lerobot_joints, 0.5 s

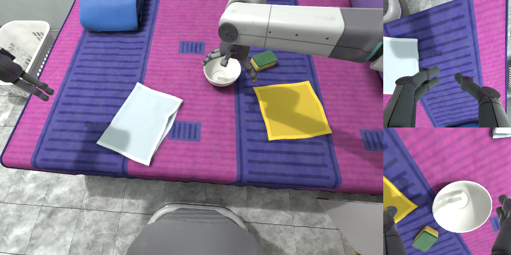R joints 118 24 -104 88 90 -76 -1, 740 -86 104, 0 0 -100, 42 91 0, 126, tips 0 -97 130, 12 95 133, -12 95 133. L joints 131 88 -104 99 -90 88 82, 571 499 193, 0 0 -100, 32 95 0, 28, tips 0 23 145, 12 -22 146, -12 -22 146. Torso joints 26. Camera 331 8 600, 34 5 -94, 6 -100 -3
{"right_j1.pos": 118.0, "right_j2.pos": 23.9, "right_j3.pos": -103.7, "right_j4.pos": 87.7, "right_j5.pos": 90.1, "right_j6.pos": -76.1, "right_j7.pos": -1.4, "right_grip.pos": 100, "right_thumb_x.pos": 0.0, "right_thumb_y.pos": -96.9, "right_thumb_z.pos": 130.3, "right_index_x.pos": 11.5, "right_index_y.pos": 95.3, "right_index_z.pos": 132.9, "right_middle_x.pos": -11.5, "right_middle_y.pos": 95.3, "right_middle_z.pos": 132.9, "left_j1.pos": 131.2, "left_j2.pos": 88.5, "left_j3.pos": -104.2, "left_j4.pos": 98.9, "left_j5.pos": -90.2, "left_j6.pos": 88.5, "left_j7.pos": 81.9, "left_grip.pos": 22, "left_thumb_x.pos": 0.0, "left_thumb_y.pos": 23.1, "left_thumb_z.pos": 145.4, "left_index_x.pos": 11.5, "left_index_y.pos": -22.1, "left_index_z.pos": 146.5, "left_middle_x.pos": -11.5, "left_middle_y.pos": -22.5, "left_middle_z.pos": 146.3, "t1.pos": 26.5}

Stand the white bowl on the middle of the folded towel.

{"right_j1.pos": 114.2, "right_j2.pos": 14.7, "right_j3.pos": -102.2, "right_j4.pos": 70.3, "right_j5.pos": 90.4, "right_j6.pos": -76.2, "right_j7.pos": -8.7, "right_grip.pos": 100, "right_thumb_x.pos": 0.0, "right_thumb_y.pos": -96.0, "right_thumb_z.pos": 131.2, "right_index_x.pos": 11.5, "right_index_y.pos": 94.7, "right_index_z.pos": 132.7, "right_middle_x.pos": -11.5, "right_middle_y.pos": 94.7, "right_middle_z.pos": 132.7, "left_j1.pos": 131.2, "left_j2.pos": 88.5, "left_j3.pos": -104.1, "left_j4.pos": 98.9, "left_j5.pos": -90.2, "left_j6.pos": 88.6, "left_j7.pos": 81.9, "left_grip.pos": 22, "left_thumb_x.pos": 0.0, "left_thumb_y.pos": 23.9, "left_thumb_z.pos": 145.2, "left_index_x.pos": 11.5, "left_index_y.pos": -22.1, "left_index_z.pos": 146.4, "left_middle_x.pos": -11.5, "left_middle_y.pos": -23.2, "left_middle_z.pos": 146.2, "t1.pos": 26.5}
